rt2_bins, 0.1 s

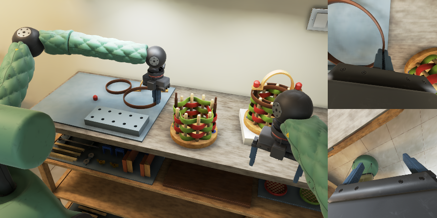R 525 -486 138, 0 0 -100, 0 -100 0, 110. L 754 60 61, 0 0 -100, 0 -100 0, 4. Camera -93 -517 718, 69 44 -57, 53 -85 -1

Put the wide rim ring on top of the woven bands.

0 128 128 128 128 128 128 0 128 116 143 128 128 128 254
